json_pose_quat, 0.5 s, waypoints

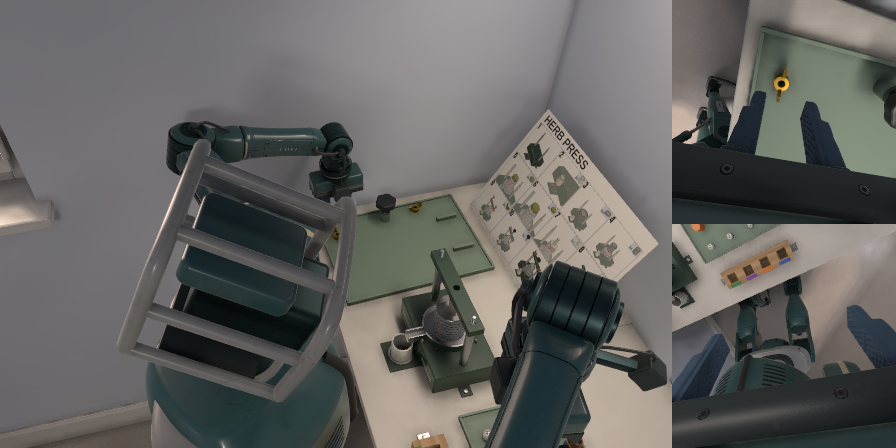R 327 -132 511, 0 0 -100, 0 -100 0, 110. L 173 607 89, 1 0 -100, 97 24 1, 34. Base. Camera 121 -436 1151, 3 69 -73, 100 -6 -1
{"right": {"position": [0.327, -0.132, 0.511], "rotation": [0.000, -1.000, 0.000, 0.000], "gripper": 0.110}, "left": {"position": [0.173, 0.607, 0.089], "rotation": [0.006, 0.615, 0.789, 0.004], "gripper": 0.034}, "base": [0.000, 0.000, 0.000]}

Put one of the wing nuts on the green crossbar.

{"left": {"position": [0.173, 0.604, 0.027]}}
